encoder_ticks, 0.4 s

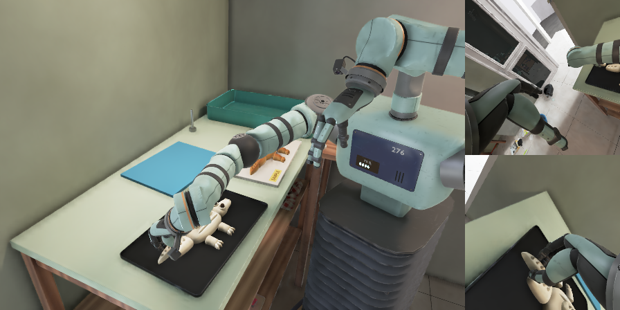R joints 88 28 -56 44 90 -139 145, 662 -242 907, -18 -6 -98, 32 -95 0, 17, tips 13 23 105, 18 53 105, 4 53 105. L joints 147 53 -91 99 133 -99 107, 467 27 1215, 0 0 -100, -100 0 0, 81, tips 13 10 103, 18 -89 104, 3 -90 105. Torso joints 194. Base. Camera 936 278 1474, -60 -65 -47, -74 67 2
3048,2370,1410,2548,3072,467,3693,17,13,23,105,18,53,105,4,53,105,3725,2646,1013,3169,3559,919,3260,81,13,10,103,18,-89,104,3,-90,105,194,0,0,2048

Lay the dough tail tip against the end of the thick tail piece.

3029,2355,1399,2528,3029,525,3663,2,14,29,103,18,48,104,4,52,104,3725,2646,1013,3169,3559,919,3260,81,13,10,103,18,-89,104,3,-90,105,194,0,0,2048
